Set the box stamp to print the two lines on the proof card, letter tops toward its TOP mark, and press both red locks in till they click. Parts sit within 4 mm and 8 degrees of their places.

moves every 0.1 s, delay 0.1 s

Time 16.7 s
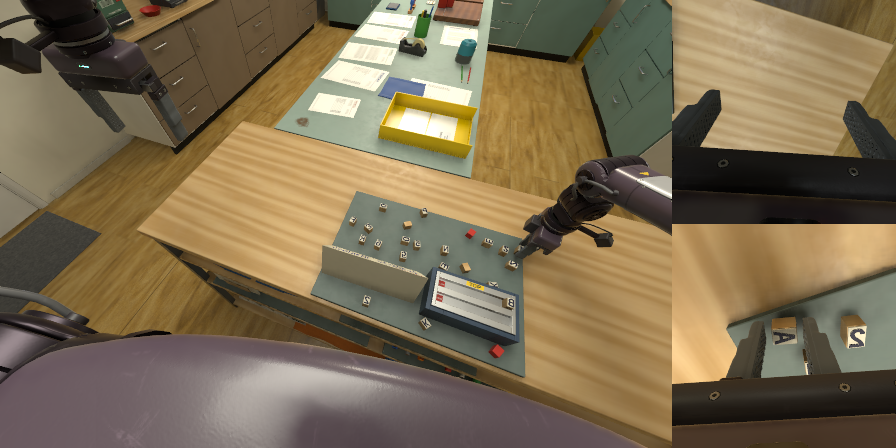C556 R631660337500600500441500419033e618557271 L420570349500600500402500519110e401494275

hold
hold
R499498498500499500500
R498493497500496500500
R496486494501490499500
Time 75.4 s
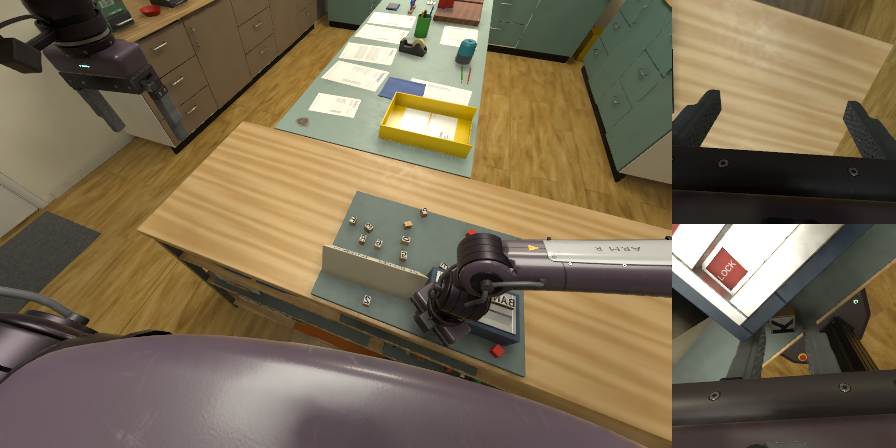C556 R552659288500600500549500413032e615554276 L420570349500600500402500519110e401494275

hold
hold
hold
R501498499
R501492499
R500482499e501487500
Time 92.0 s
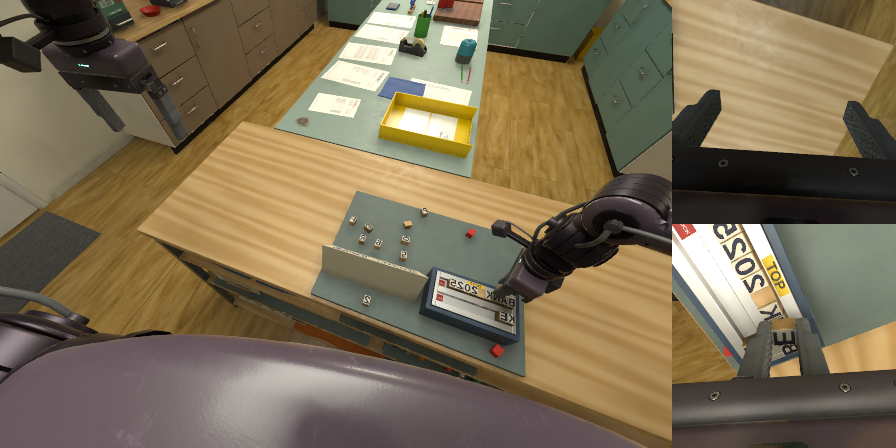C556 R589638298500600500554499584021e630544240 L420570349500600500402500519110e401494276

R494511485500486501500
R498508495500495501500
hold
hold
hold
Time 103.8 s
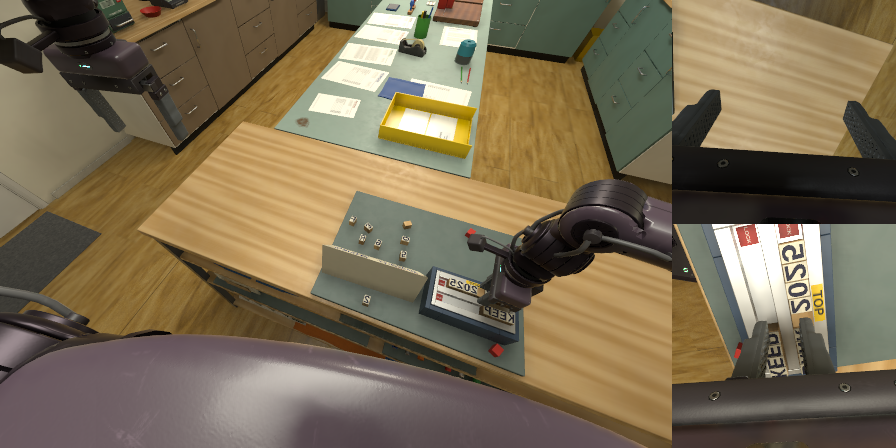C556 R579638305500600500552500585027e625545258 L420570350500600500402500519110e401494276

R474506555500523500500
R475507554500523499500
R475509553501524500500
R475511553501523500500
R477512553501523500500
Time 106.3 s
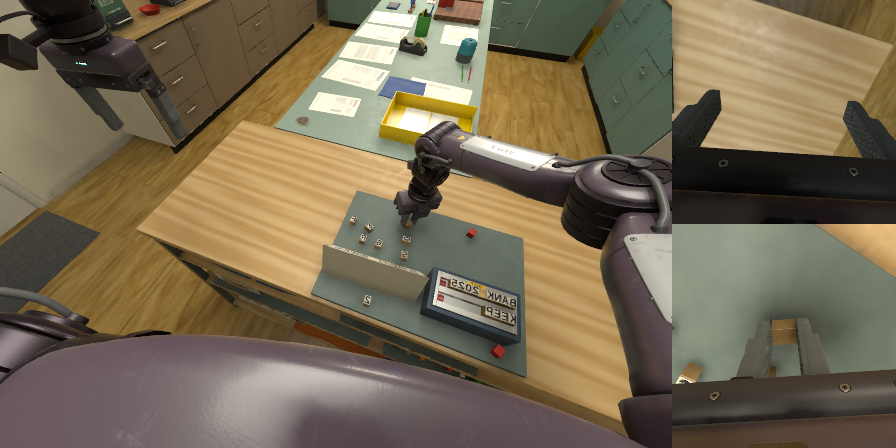C556 R555659361500600500598501520021e583559299 L420569349500600500402500519110e401494275

hold
R501498498
R502493496501499500500
R503486491501497500500
R508479478500492500500
R514475465499486500500
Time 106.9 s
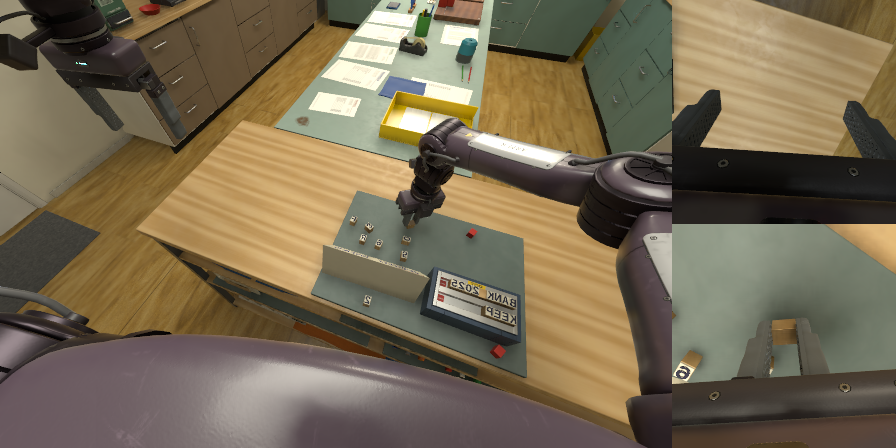C556 R556653356500600500596500526021e590554296 L420569349500600500402500519110e402494274

R518476456500482500500e538478478 Le503499504
R519478451500479500500
R519480449499479500500
R519482449499479500500
R520483449499478500500
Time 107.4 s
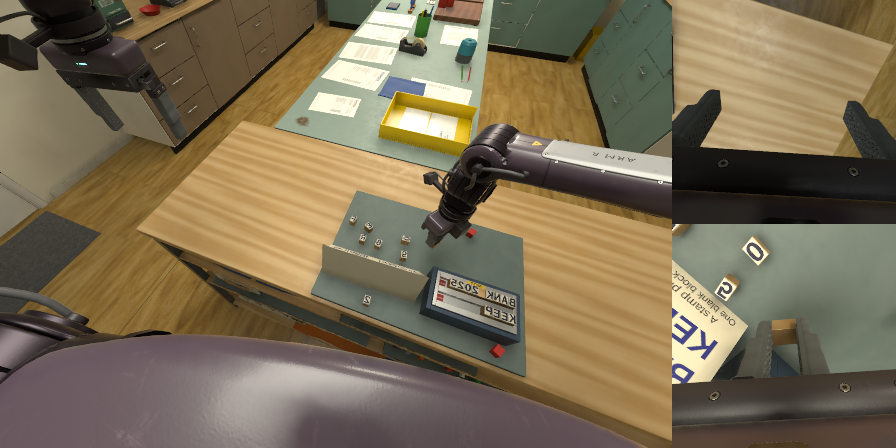C556 R566642331500600501580499560021e612544280 L420569349500600500402500519110e401494275

R520485448499478500500
R521490447499478500500
R520495448499478500500
R519500450499479500500
R517505455499481500500e516505459
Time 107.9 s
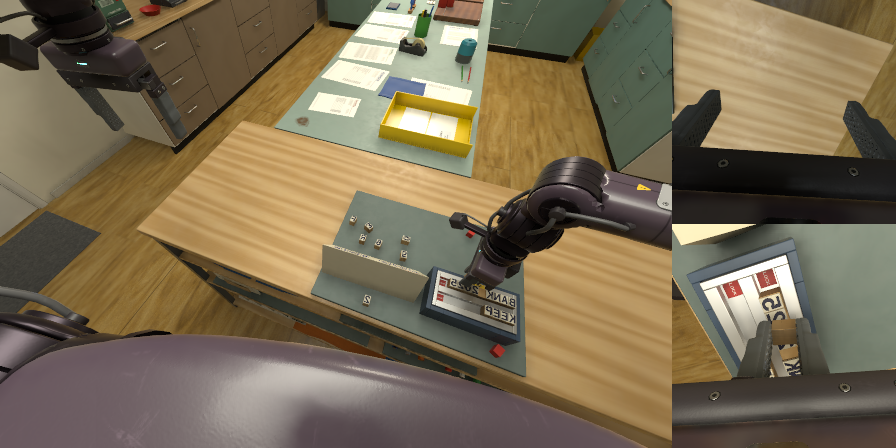C556 R576637303500600500548500588021e626543255 L420569349500600500402500519110e401494275

R512509470500487500500e508504474
R506510485500494500500
R502507494
hold
R499500499
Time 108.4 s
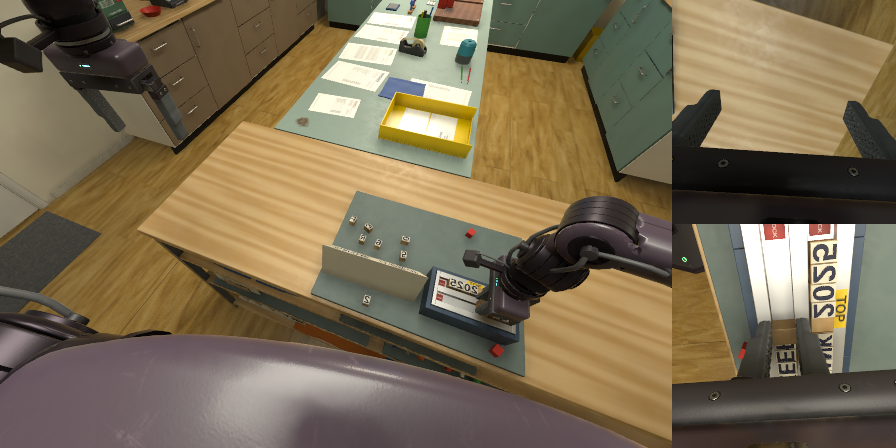C556 R580642295500600500537500593021e629546247 L420570349500600500402500519110e401494276

hold
hold
hold
R499500499500499500500
R498501499
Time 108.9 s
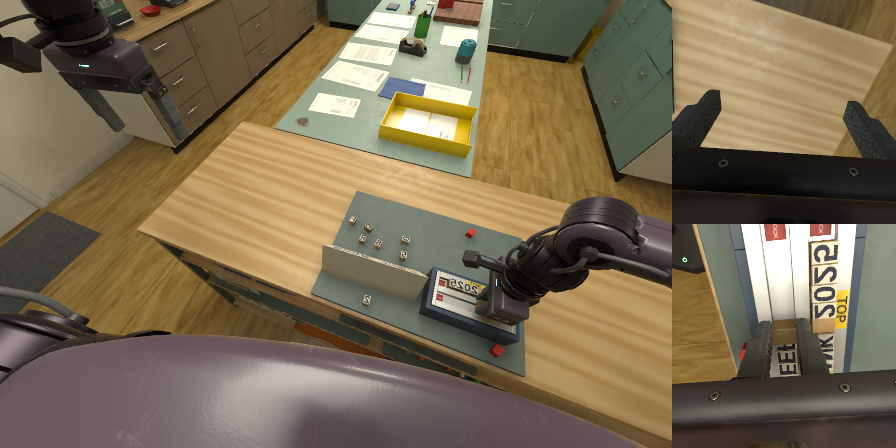C556 R579642295500600500536500593021e629546247 L420570349500600500402500519110e401494276

R498502499
R498502499
R499502499
R500504499
R500505498
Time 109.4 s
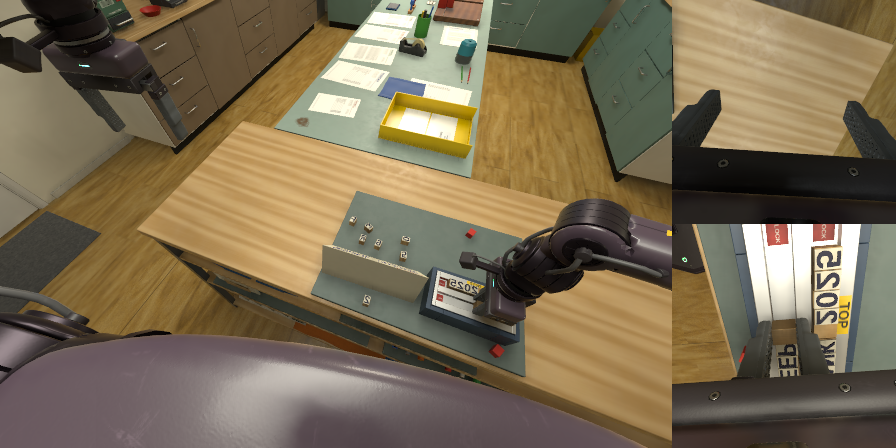C556 R579644295500600500536500593021e628546248 L420570349500600500402500519110e401494275

R500505498
R501505498
R502505498
R503502498
R502500498500500500510
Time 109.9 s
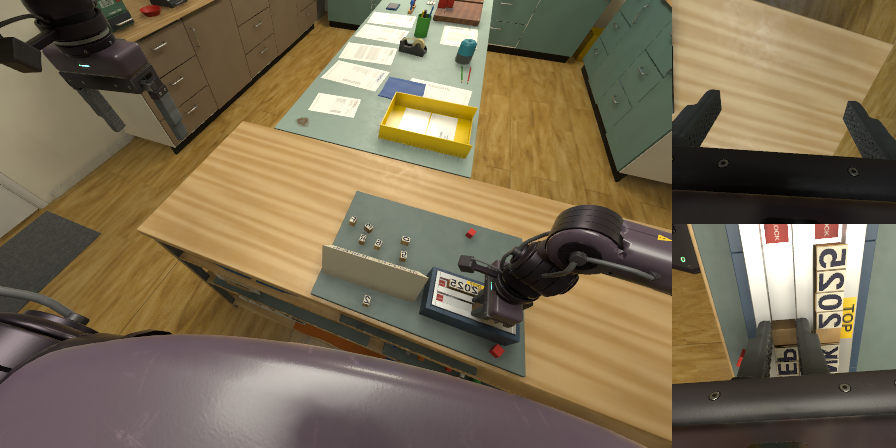C556 R579646294500600500536500593021e628547248 L420570349500600500402500519110e401494275

R501500498500500500506
hold
hold
hold
hold
R498491500500501499500
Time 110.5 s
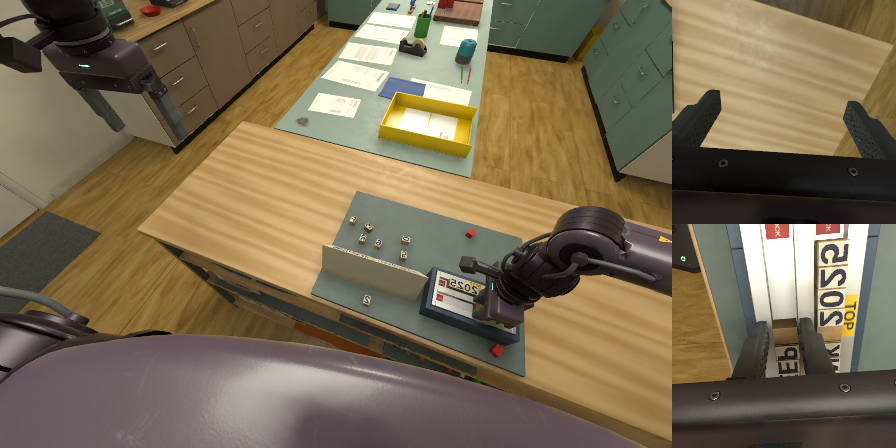C556 R580646294500600500536500593027e629547248 L420570349500600500402500519110e401494275

R493482500500505499500
R478475502501516500500
R463473505500527500500
R452475507500534500500e481485547
R447480507500538500500e474484552
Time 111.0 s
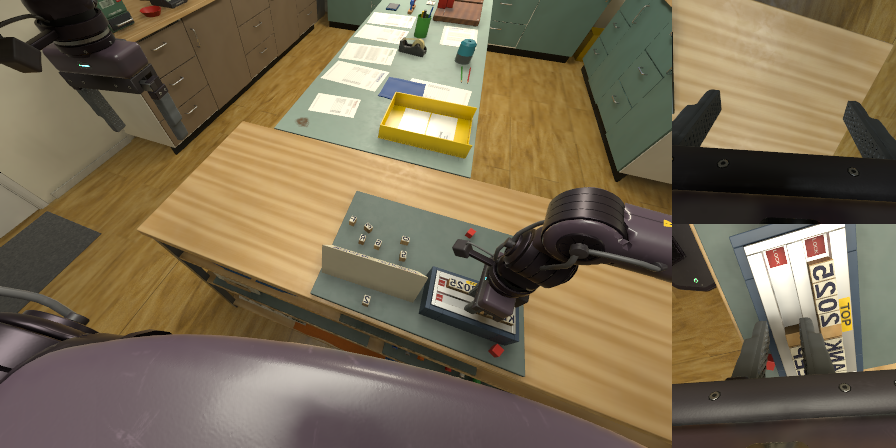C556 R568635296500600500562500578027e624542261 L420570349500600500402500519110e401494276

R447488507500539501500e467481551
R450496506500538501500e461479548
R451507506500538500500e456490548
R449518506500540500500e453508547
R449523506500539500500
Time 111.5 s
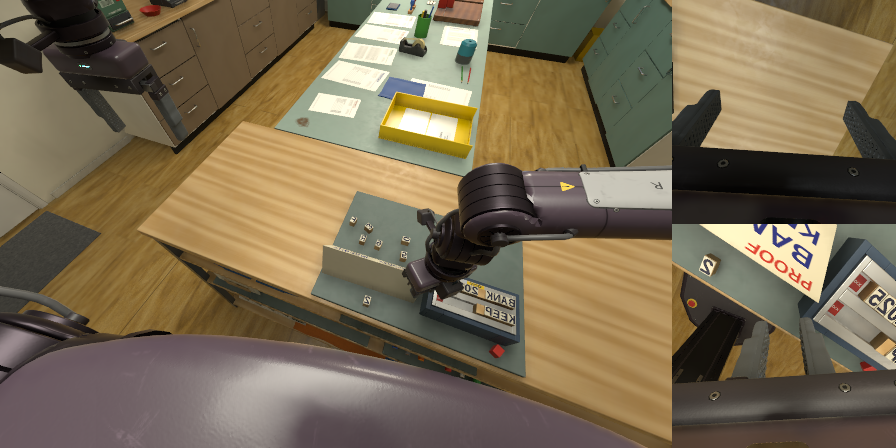C556 R539634301501600500599499517027e602537288 L420570349500600500402500519110e401494275

R452523506500536501500
R465519504501526501500
R482514501501516500500
R493507500
R499502499501502501500
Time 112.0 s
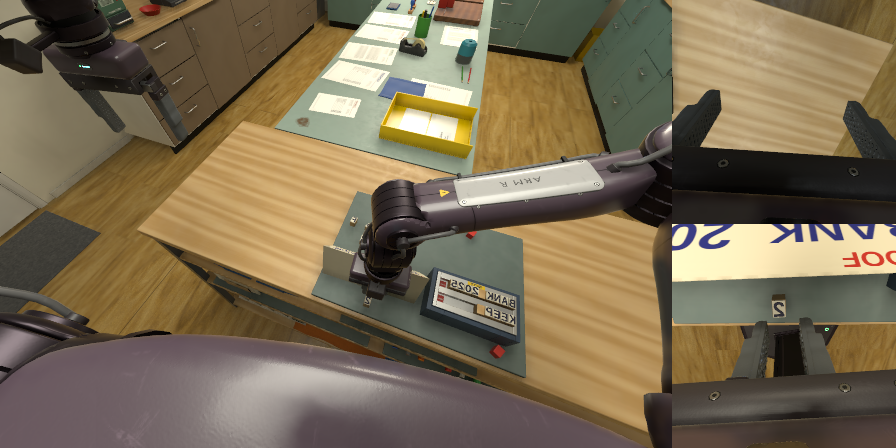C556 R521644303501600499595499467027e587546298 L421570349500600500402500519110e402494275

hold
hold
R500505499500501500500
R499511498499501500500
R500517498
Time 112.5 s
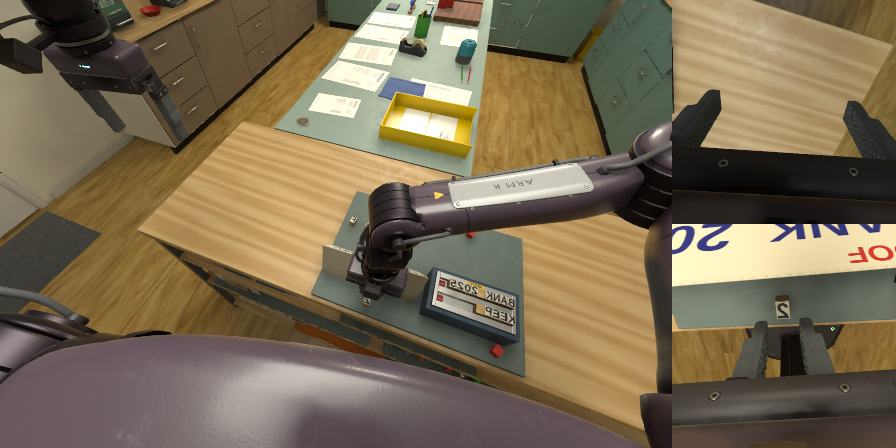C556 R520646303500600500594500466027e587548299 L421570349500600500402500519110e401494275

R501520498
R501521498
R501519499
R501515499
R500511499
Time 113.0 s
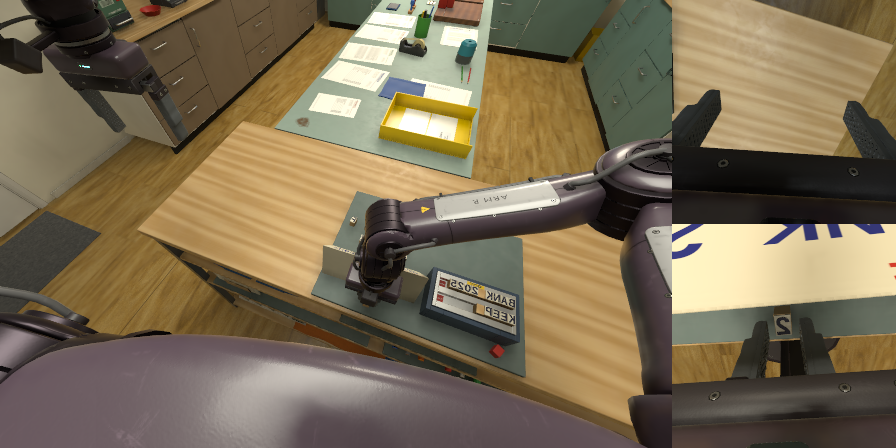C556 R520657303500600499594500466027e585555299 L421570349500600500402500519110e401494275

R501506498e497501501
R501501499
hold
R500500499500500500481
R501500499
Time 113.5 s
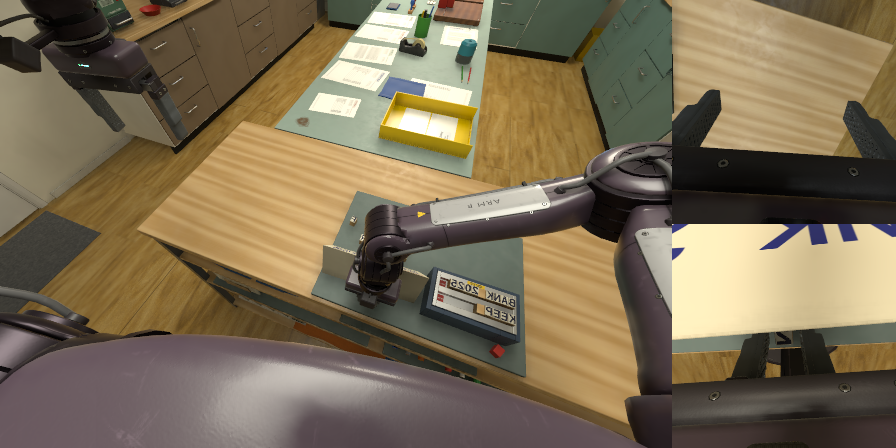C556 R520659303500600499594500466027e584554299 L421570349500600500402500519110e402494275

hold
hold
hold
hold
R501498498
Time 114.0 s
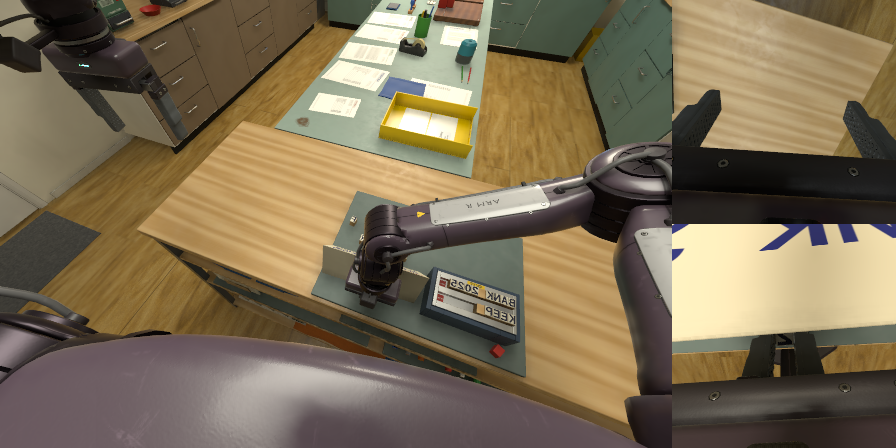C556 R520659303500600499594499466015e584554299 L421570349500600500402500519110e402494275

R504493498
R509486498
R521478497
R533472496500501500500
R541469495
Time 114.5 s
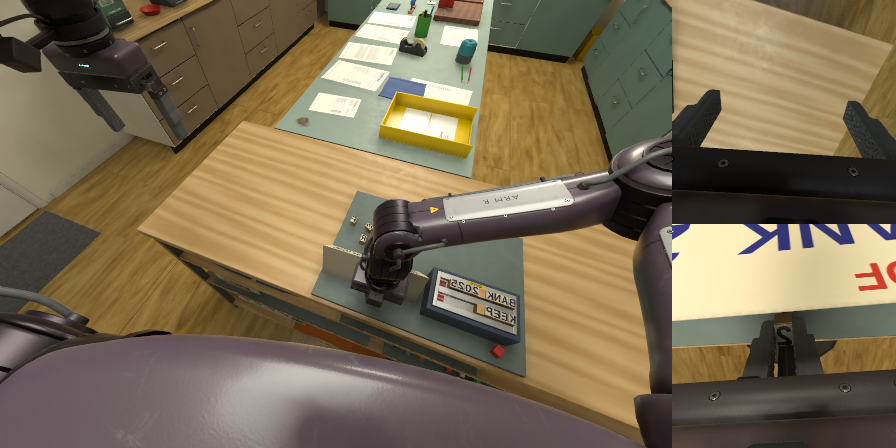C556 R527652302500600500594500466015e594548294 L421570349500600500402500519110e402494275

R545469494500501500500
R546469494e542477463
R546470494e538480459
R549480494e536489455
R551492493500501500500e534499451
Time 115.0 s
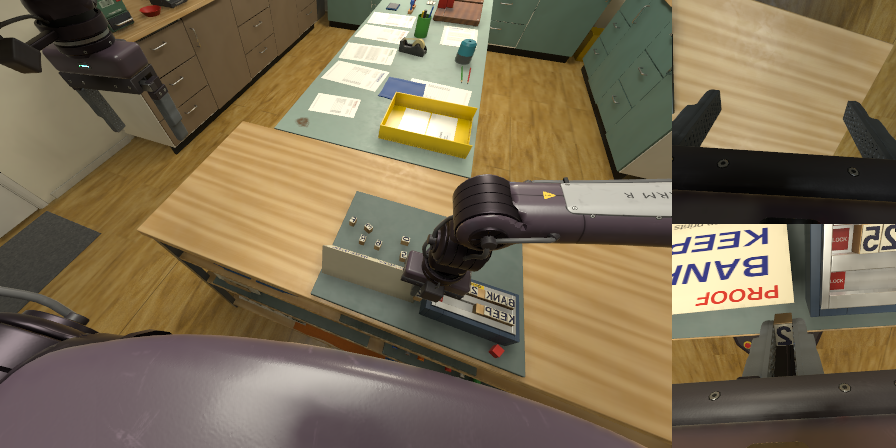C556 R551635300500600500594500465015e616538272 L420570349500600500402500519110e401494275

R549506494e527506456
R543516494
R530517496
R516513498
R506507499
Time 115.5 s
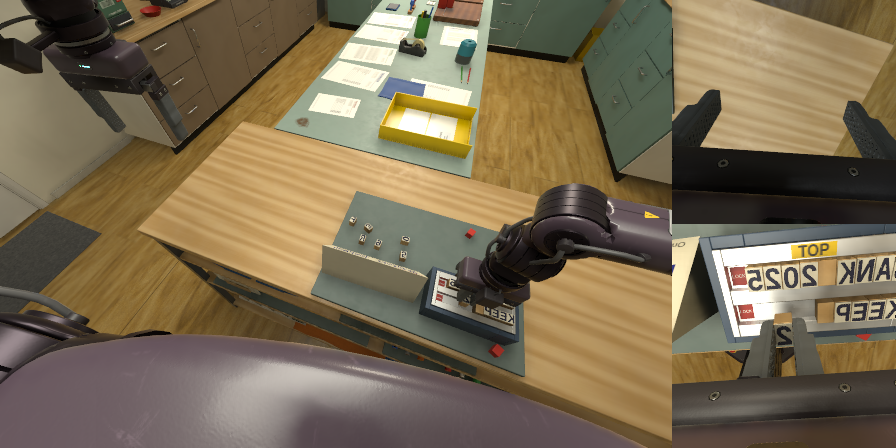C556 R572641297499600500593501464015e626543255 L420570349500600500402500519110e401494276

hold
hold
hold
hold
R500502499500501499500
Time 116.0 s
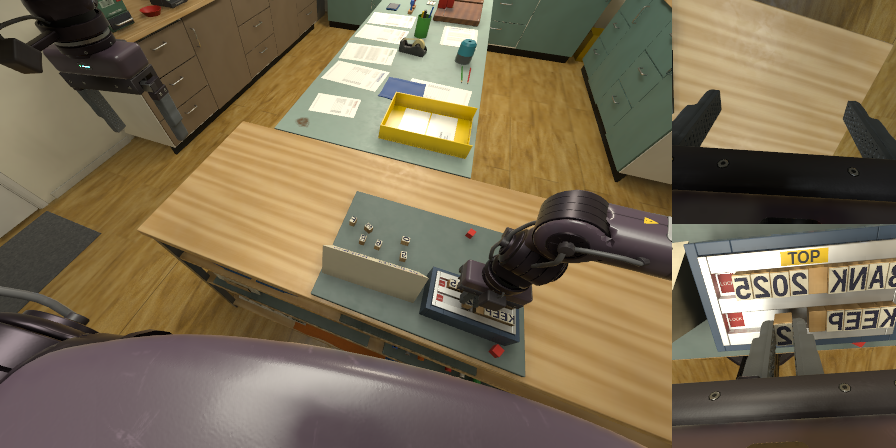C556 R573642297500600500593500464015e626543255 L420570349500600500402500519110e401494275

R499504499
R499505499
R500505499
R500505498
R500505498
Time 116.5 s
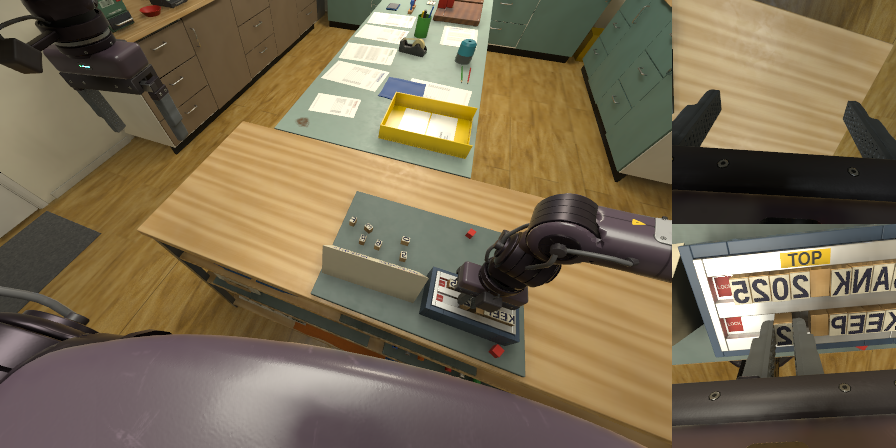C556 R573644297501600499593499463015e626543256 L420570349500600500402500519110e401494275

R501505499
R502504499500500500510
R501502498500500500506
hold
hold
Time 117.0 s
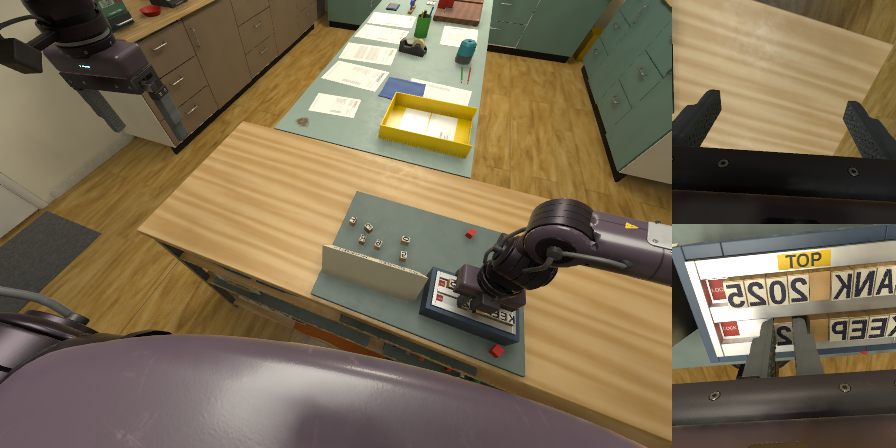C556 R574647297501600500593499463016e626545257 L420570349500600500402500519110e401494275

R500499499
hold
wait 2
R499492502
R496485508500500500512
R488486524
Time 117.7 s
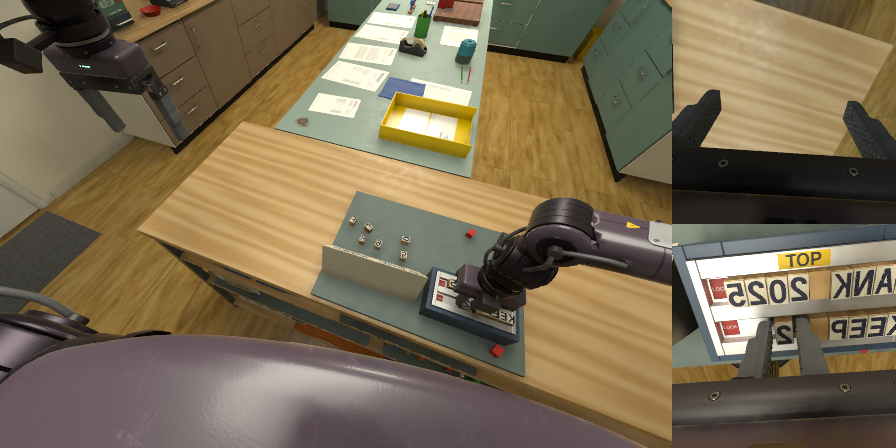C556 R573644298501600499593499463021e625543258 L420570349500600500402500519110e401494275

R481490541500499500500
R477496550500498500500e473493546
R475502553e468495546
R475508552501499500500
R476513551501498500500
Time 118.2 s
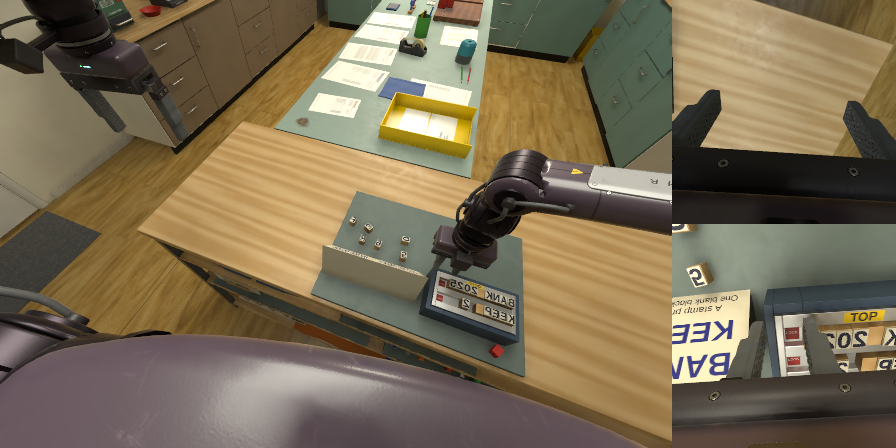C556 R564642319501600499594499465033e614540276 L420570349500600500402500519110e401494275

R478515549
R479515545501499501500
R485514532
R493512517501499500500
R499506506
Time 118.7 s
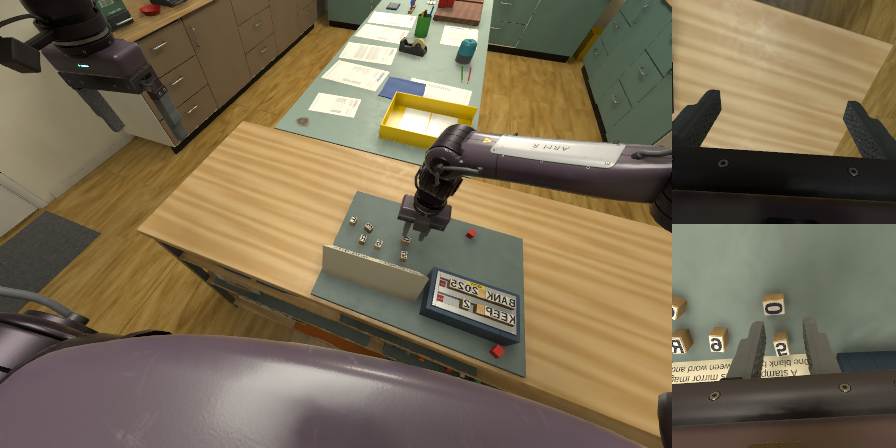C556 R552650345500600499594500467033e594547295 L420570349500600500402500519110e402494274

hold
hold
hold
R500507499
R500513500500501500500
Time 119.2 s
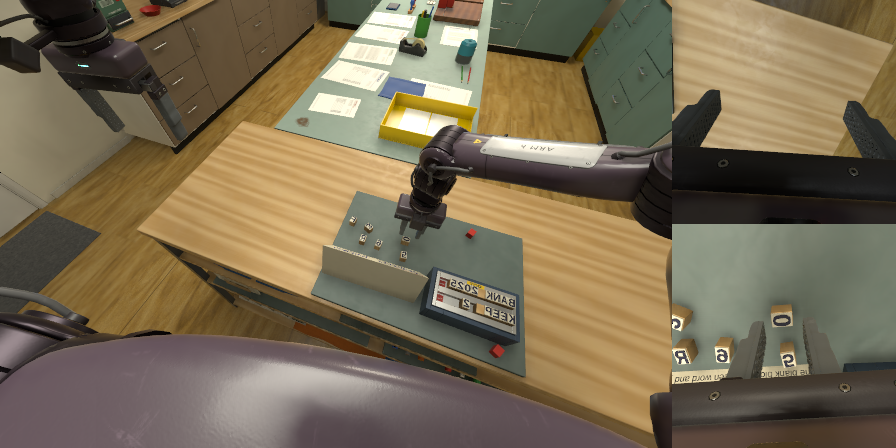C556 R551651347500600500595500467033e593547295 L420570349500600500402500519110e401494275

R500515499
R501512499
R501510498
R501507498500500500479
R501503499
